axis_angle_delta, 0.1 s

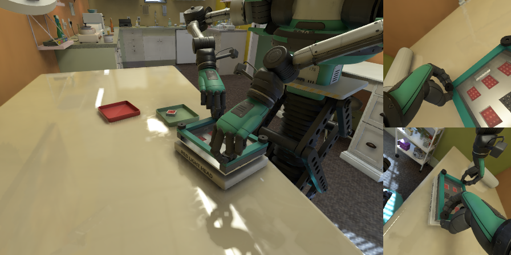R 353 -100 96, 1 1 -100, 37 93 1, 22, tips 15 28 124, 24 65 125, 6 64 125, -10 40 67, -21 40 60. L 479 94 93, -1 -1 -100, -100 9 1, 16, tips 14 -31 123, 23 -63 124, 6 -61 123, -10 -40 63, -21 -39 57. Base. Camera 780 372 380, -51 -72 -47, -82 58 1

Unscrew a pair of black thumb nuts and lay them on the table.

right position: 0.2 0.0 0.0; rotation: 0.00 0.71 0.70 0.7; gripper: 1.4; thumb: 0.1 1.0 -0.2; index: -0.1 -0.4 -0.1; middle: 0.0 -0.4 -0.1; ring: 0.0 0.0 -0.2; little: 0.0 0.0 -0.1
left position: 0.4 0.0 0.0; rotation: 0.02 0.00 1.00 22.5; gripper: 0.1; thumb: 0.4 -2.3 -0.8; index: -0.1 1.0 -0.3; middle: 0.0 0.6 -0.3; ring: 0.0 0.0 -0.2; little: 0.1 0.0 -0.1
base: 0.0 0.0 0.0
